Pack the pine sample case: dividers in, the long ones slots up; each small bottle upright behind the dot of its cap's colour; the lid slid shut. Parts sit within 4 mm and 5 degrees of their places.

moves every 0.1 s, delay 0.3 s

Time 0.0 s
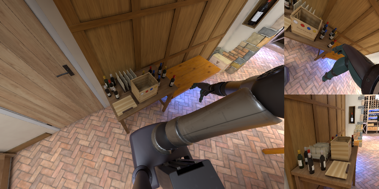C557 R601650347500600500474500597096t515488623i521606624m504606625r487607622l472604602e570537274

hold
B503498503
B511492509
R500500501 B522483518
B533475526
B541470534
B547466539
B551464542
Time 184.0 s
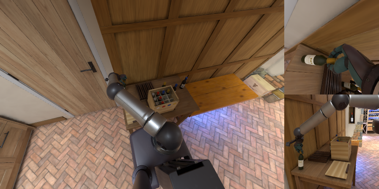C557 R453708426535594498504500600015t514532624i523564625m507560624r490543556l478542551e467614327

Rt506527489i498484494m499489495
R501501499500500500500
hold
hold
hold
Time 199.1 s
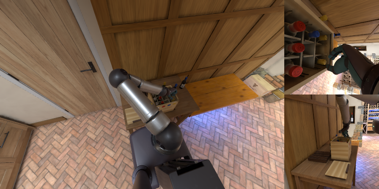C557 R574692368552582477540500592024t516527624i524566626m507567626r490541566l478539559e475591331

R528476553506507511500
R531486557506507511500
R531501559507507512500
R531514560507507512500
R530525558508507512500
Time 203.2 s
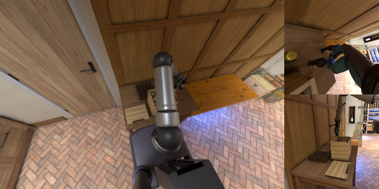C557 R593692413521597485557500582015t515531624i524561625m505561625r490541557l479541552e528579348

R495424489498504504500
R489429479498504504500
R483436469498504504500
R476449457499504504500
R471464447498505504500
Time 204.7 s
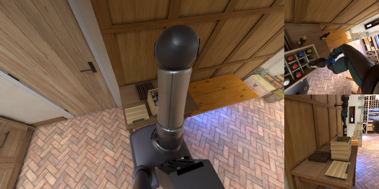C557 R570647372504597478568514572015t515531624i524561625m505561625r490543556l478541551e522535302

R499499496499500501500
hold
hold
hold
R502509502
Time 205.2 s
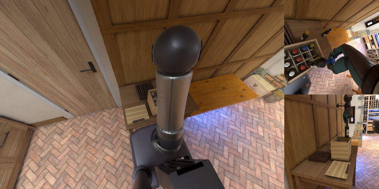C557 R566649365503597478569514571015t515531624i524561625m505562625r490543556l478541551e521533297

R502520504
R503530503
R502534501
R504532496
R505527494
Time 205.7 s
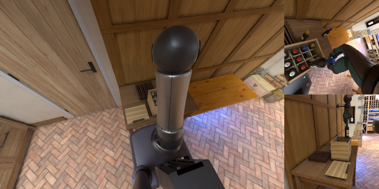C557 R566652366502597477569515571015t515531624i524561625m505562625r490543556l478541551e521534300

R508520495
R509514497
R509509499501500499500
R506507499501500498500
R497506496502501494500
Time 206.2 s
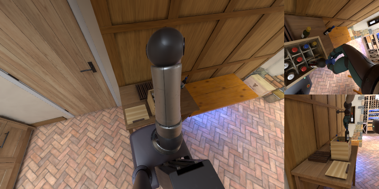C557 R568664365502597477569515571015t515531624i524561625m505562625r490543556l478541551e518539311

R488505494503501491500
R487502494503500492500
hold
R498498498501500497500
hold
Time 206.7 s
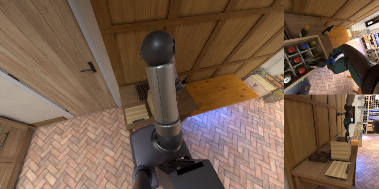C557 R568668364507597478570511571015t515531624i524561625m505562626r490543556l478541551e511543315

R501499499
R500499499500500500500
R499500499
R495510498501500498500
R491522497501500496500
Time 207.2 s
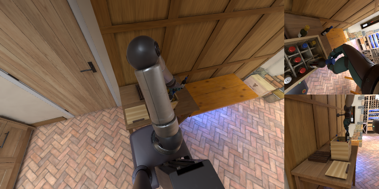C557 R567668364512597480570506571015t514531624i524561625m505562626r490543556l478541551e504546315

R489537497501500495500
R490549498501500495500
R494557498501500496500
R498560498
R500557498
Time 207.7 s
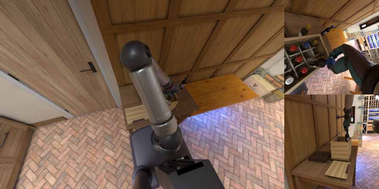C557 R564674364515597481570503571015t515531624i524561625m505562626r490543556l478541551e496553319

R501551498
R501540498
R501529499
R501516499
Rt501529488i497484494m500485493
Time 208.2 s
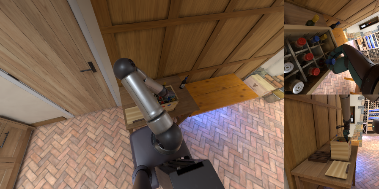C557 R563696363518596481570500571015t514531624i524560625m505562626r490543556l478541551e483578332

R501501499
hold
hold
R500501499t501515495i499492497m500492497
R500501498t501500500i501500500m500499500
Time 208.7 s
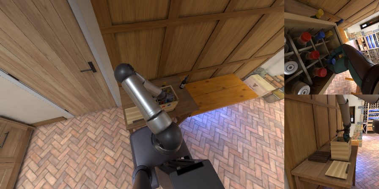C557 R563704363518597482571500571015t513531624i524560625m505562626r490543556l478541551e482586335

Rt500498500i500502500m500502500
R500500498t500497500i500505500m500505500
hold
Rt500498500
Rt501499500i500502500r500498502l500499501
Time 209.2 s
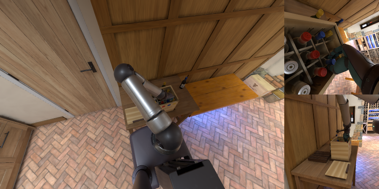C557 R563704363518597482571500571019t513528624i524562625m505564626r490543556l478541551e481586335

Rt501500500r500499504l500499503
Rm501500500r500498507l501498506
Rt501501500l500500504
R501500500r500500504l500500502
R502500500r500500502l500500502
Rr500500502
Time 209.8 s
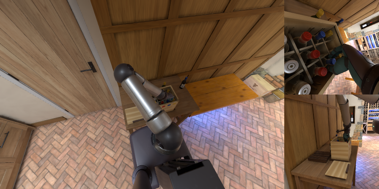C557 R563704363518597482570500571025t514527624i524566625m506567626r490542560l478540554e481586335

hold
R501500499r500500502l501500502
Rr500499501
Rr500499501
hold
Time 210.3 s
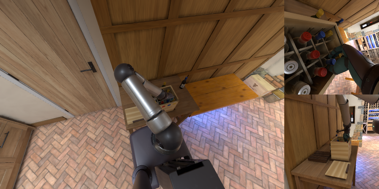C557 R563704363518597482570500571024t515527624i524566625m506567626r490541565l479539559e482586335

R501494500t500489500i500511500m500511499
R500484501
R500471504m500509500
R499460506
R507459515501500501500
R521467528
R536477540502502502500
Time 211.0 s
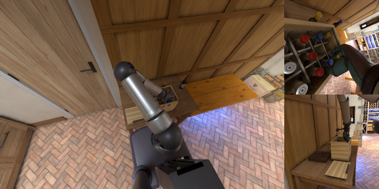C557 R563699364518597482570500571045t514517624i524577625m506577625r490540566l479540559e482582334

R546484549503503503500
R550488553504504504500
R552490554505504504500
R552492555505505504500e573497520
R553495555506505504500
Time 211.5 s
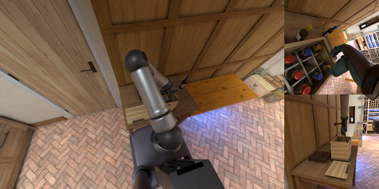C557 R573688377516597483572501570046t514517624i524577625m506578625r490540566l479540559e497569335

R553499555506505504500
R552502555506505504500
R551506554506505504500
R551508554506505504500
R551511553506504504500
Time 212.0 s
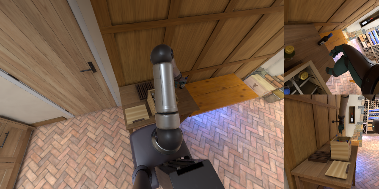C557 R592687399509599489576500565046t515517624i524577625m506578625r490540566l479540559e524568343

R550512553506504504500
R549513553506504504500
R548514553506504504500
R542516546505504503500
R533518535
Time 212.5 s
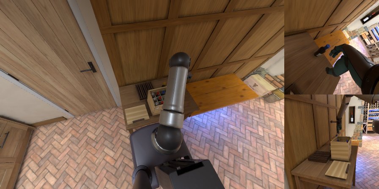C557 R612691421503600495580501560046t515517624i524577625m506578625r490540566l479540559e549580347

R521517522
R510511511
R503505505
hold
hold
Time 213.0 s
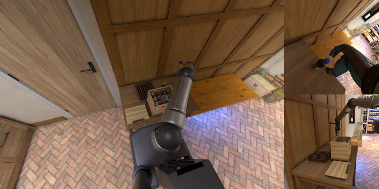C557 R626697436499600499582501557046t515517624i524577625m506578625r490540566l479540559e566605349

hold
hold
R499508498t500512500i500488500m500488500
R499517497
R499522497500501499500t500512500i500488500m500487500
R500520498t500510500i500492500m500492500
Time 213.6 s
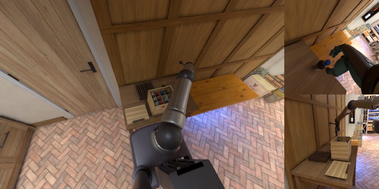C557 R627698438500600500582500557046t515517624i524577625m506578625r490540566l479540559e567609349

R499513499m500494500
R499506499501500500500t501499500i499499500m500499499
Rt502510496i498495498m500494497r500500499l500500499
Rt503522492i498490496m499489495r500500497l500500497
Rt504529488i498486495m499486494
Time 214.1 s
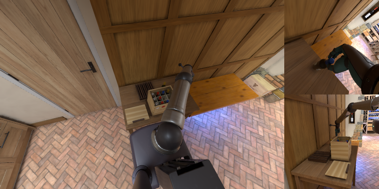C557 R627705437500600500583500556018t514530625i524563626m506563626r490540566l479540559e567615349

Rr500500497
Rt503529488i498485495m500486494r500500497l501501498
Rl501501498
R499499498r500500497l501501498
R498491498r500500497l500500498
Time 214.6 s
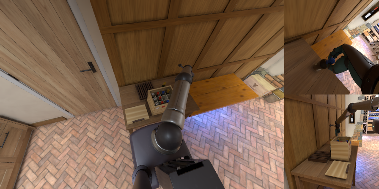C557 R627706438500600501583499556015t515531624i524562625m506561625r490540563l479540556e567615349

R497481497
R491464492500501500500i496486495r500501497l500500498
R483449486501504499500
R474440479501509498500
R467438473501514497500t504528488r499501499l500501499
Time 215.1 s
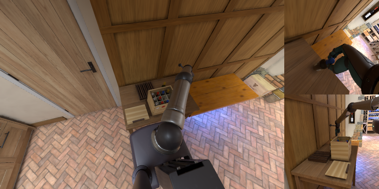C557 R626705437500600500583500556015t514531624i525561625m507562625r490540559l479540553e566613349

R465438470501519496500e444437495
R463439468501521495500e441444492
R463439467501523495500r500502499
R462440467501523495500
R460442466501523495500
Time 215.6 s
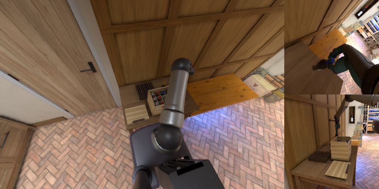C557 R617684430503600502589497546015t515532624i524562625m507562625r490541556l478541551e552587349

R458445465501523495500
R455450463500523495500
R452456460499524494500
R449463458499524494500
R446469456499524494500
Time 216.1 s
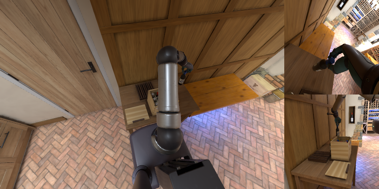C557 R603662418510599502598490517015t515532624i524562626m507562625r490543556l478542551e530569344

R444477454498523495500
R443484453498523495500
R442493453497523495500
R443499454497523495500e468498483
R447503456497519496500
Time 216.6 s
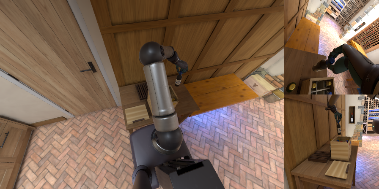C557 R584648402517599497597483486015t515532624i524562626m507562625r490543556l478542551e511561334

R452505461498515497500
R463505469
R474504477499505499500
R486502486
hold
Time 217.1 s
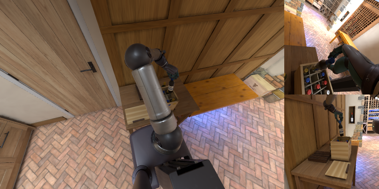C557 R562647384521597490589477460015t515532623i524562626m507562625r490543556l478542551e498558327

hold
R500499499
hold
hold
R503511498
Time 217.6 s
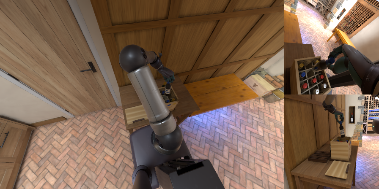C557 R556649379521597488587476457015t515532623i524562626m507562625r490543556l478542551e495558324

R505523496
R504533496
R503536498
R500532500
R497527501
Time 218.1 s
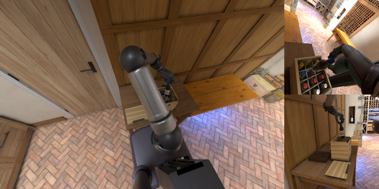C557 R556653378521597488587476457015t515532623i524562626m507562625r490543556l478542551e495559325

R494520503
R491514504
R490509504500500501500
R493506503501500503500
R503505497504500507500
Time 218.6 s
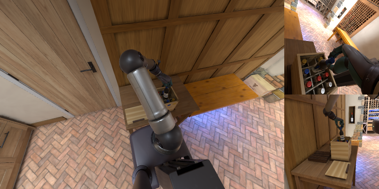C557 R555665379521597488587476457015t515532623i524562626m507562625r490543556l478542551e493566330

R514503492507500511500
R515502491506500511500
hold
R504499497502500503500
hold
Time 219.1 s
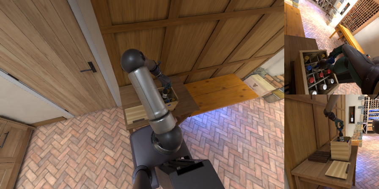C557 R555668379514599492588484456015t515532623i524562626m507562625r490543556l478542551e494565330

hold
hold
R506509496502500504500
R510521493504500507500
R513537492505500509500
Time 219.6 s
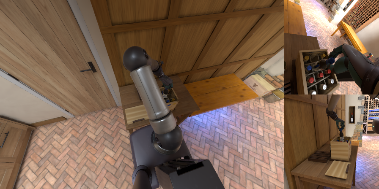C557 R556668378510599494589489456015t515532624i524562626m507562625r490543556l478542551e497562329

R512549492505500508500
R508557495503500506500e511527526
R504560497e506535527
R501557498e503538526
R500551498e501537522
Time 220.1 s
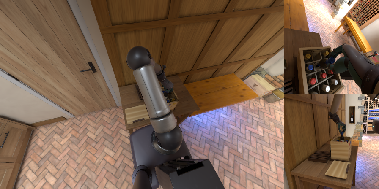C557 R559680376501600499589498455015t515532624i524562626m507562625r490543556l478542551e500564333

R500539498
R500528498
R500516499
R500507499
hold
